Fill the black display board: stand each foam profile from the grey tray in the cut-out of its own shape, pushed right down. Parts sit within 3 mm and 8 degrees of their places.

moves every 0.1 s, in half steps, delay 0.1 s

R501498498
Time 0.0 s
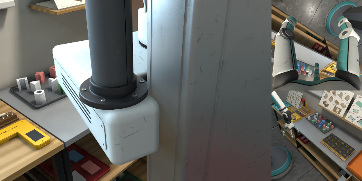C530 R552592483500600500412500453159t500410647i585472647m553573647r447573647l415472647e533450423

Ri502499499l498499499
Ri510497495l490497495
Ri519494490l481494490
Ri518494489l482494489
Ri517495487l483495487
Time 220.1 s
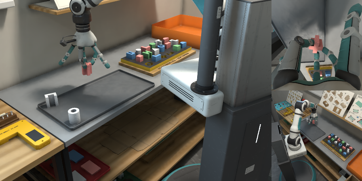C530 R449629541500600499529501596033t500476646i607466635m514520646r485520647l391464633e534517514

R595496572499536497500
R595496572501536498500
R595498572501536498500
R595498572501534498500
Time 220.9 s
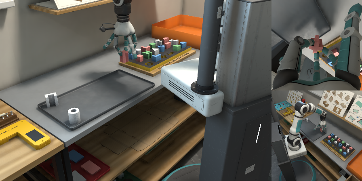C530 R487629572501600498573501568033t500476646i607466635m514520646r485520647l391464633e553509521

R595498572501536498500t500501500m499499500r501499499l499500499
R594498571501536498500
R594498571501534498500
R593500573501534498500
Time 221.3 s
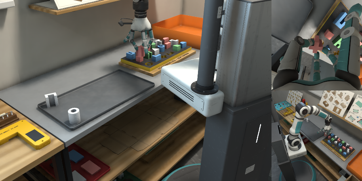C530 R508629588501600497589501546033t500476647i607466635m514520647r486520646l392465634e560508525

R594504574502536496500
R594508571502536496500
R584510563501532498500
R571510554501526498500
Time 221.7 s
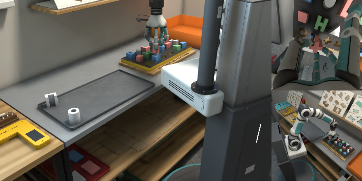C530 R528631605501600497598499521033t500476647i607466635m514520647r485520646l392465634e565509531

R552508539501518498500
R532506524501512498500
R517500511
hold
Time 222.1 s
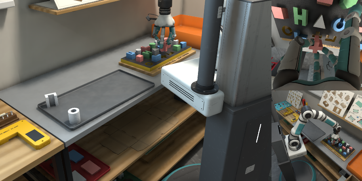C530 R538632613501600497600499508033t500476647i607466635m514520647r485520646l392465634e567511536

hold
hold
hold
R502502496512500504500
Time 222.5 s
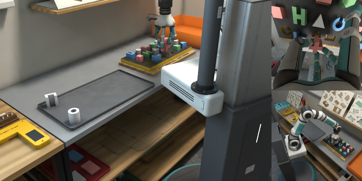C530 R538632613502600497600498508033t500476647i607466635m514520647r485520646l392465634e567511537

R503506495522500505500
R504512493525500504500
R502520492524500502500
R501524494520500501500
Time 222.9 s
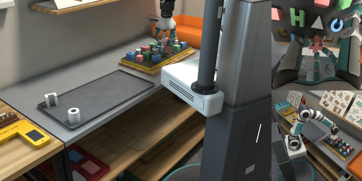C530 R538635612499599512600500508033t500476647i607466635m514520647r485520646l392465634e569509532

R501522494515500501500
R503518495
R503514495
R504510493
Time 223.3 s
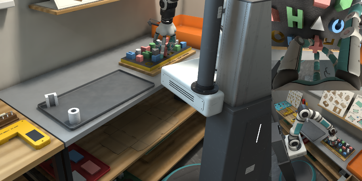C530 R538640611498598521600500508033t500476647i607466635m514520647r485520646l392465634e568508530

R502506492
R502504492
R502502492
R503502495
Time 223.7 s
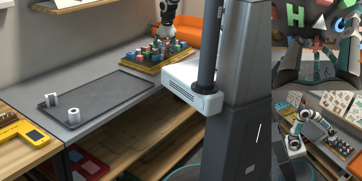C530 R538641610498598521600500508033t500476647i607466635m514520647r485520646l392465634e568508530

R502504496
R501508503491500500500
R501508510482500499500
R501512514478500499500
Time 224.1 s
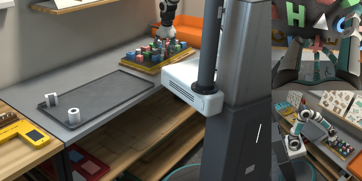C530 R538643610499599517600500508033t500476647i607466635m514520647r486520646l392465634e568509532

R501514514478500499500
R501514510484500500500
R502512505493500501500
hold
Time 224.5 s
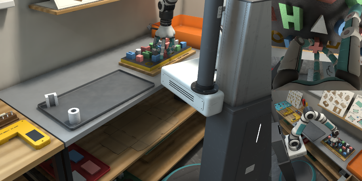C530 R538646612499600503600501508033t500476647i607466635m514520647r486520646l392465634e566514541

hold
R501500498500500500500
hold
hold
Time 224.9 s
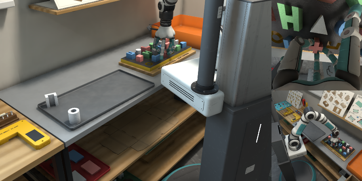C530 R538647613499600502600501508033t500476647i607466635m514520647r486520646l392465634e565514542

hold
Ri502499499l499500499
Rt500499500i501500500m500499500l499500500
Rm500501500r500501500
Rt500499500m501501500r499501500l499500499
Rt500499500m501502500r499502500l500500501
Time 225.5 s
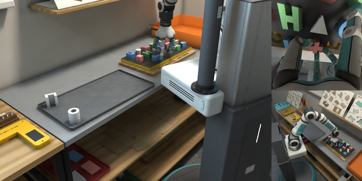C530 R538647613499600502600500508034t500475647i608465634m514520647r486520646l393465634e565514542

R503498499t500498500r499502500l502500502
Rt500495500m503504500r497504500l500499500
Rt500493500i504498497m504506500r495506501l497499497
Rt500494500i505498496r496504501l495499496
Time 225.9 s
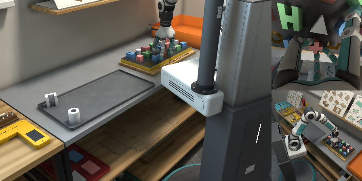C530 R538647613499600502600500508041t500472647i606466635m516523647r484524646l393465634e565514542

Ri505498495l496499496
hold
Ri503499497l496499496
R501490498l496499496
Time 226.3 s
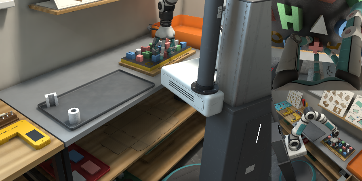C530 R538647613499600502600500508051t500467647i609465633m519527647r481526647l392465633e565514542

R501476498l496499496
R496466491
R487464477500498500500i504499496
R470472454500492500500
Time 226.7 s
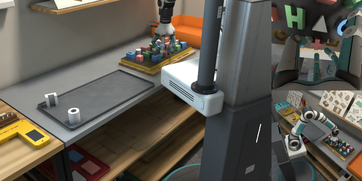C530 R536641610499600502600500509051t500467647i610464631m519527647r480526647l392465634e566512537

R449482430500488500500
R436490411498486499500
R430494403498484499500l496498496
R427498399500484500500
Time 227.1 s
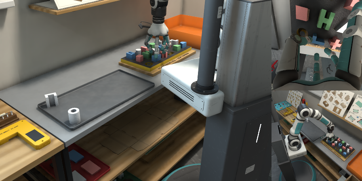C530 R523638592500600502598500519051t500467647i611464631m519527647r480526647l392465633e564508526

R428498398499484502500
R428498398497484501500
R428498398497484501500l496499496
R429500396497484501500
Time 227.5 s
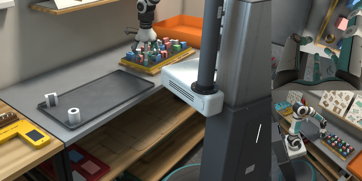C530 R509638572500600502596499529051t500467647i611464631m519527647r480526647l391464633e563506519

R428498398497484501500
R428498398497484501500
R428498398497484501500
R426498397497484501500
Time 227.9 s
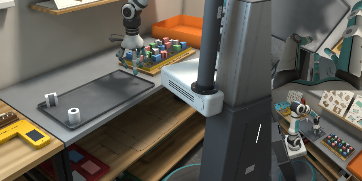C530 R491638546501600502590499543051t500467647i611464631m519527647r480526647l391465633e558506512

R425500398499482502500
R425500398499482502500
R425498398496484503500
R426498397496484503500
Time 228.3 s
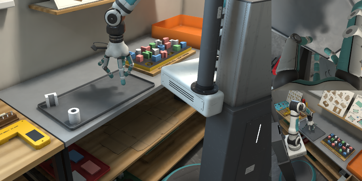C530 R477638526500600502585499553051t500467647i611464631m519527647r480526647l391465633e552507508

R427498399497484501500
R425500398497484501500
R425502398497484501500
R427504399497484501500
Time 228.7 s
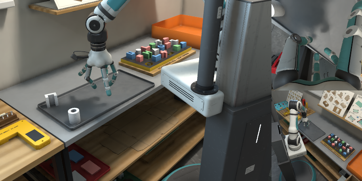C530 R458638500500600501577499564051t500467647i611464631m519527647r480526647l391465633e539513500

R427506399497484501500
R431510404499484502500
R439512415499486502500
R452512433499490502500
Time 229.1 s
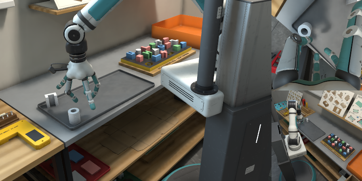C530 R443641479500600501569499573051t500467647i611464631m519527647r480526647l391465633e527521491

R467510455497492501500
R484504475
R496500491
hold
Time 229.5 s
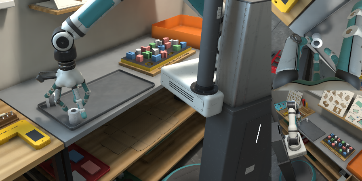C530 R439642472500600500566500575051t500467647i611464631m519527647r480526647l391465633e523524489

hold
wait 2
R501498503
hold
hold
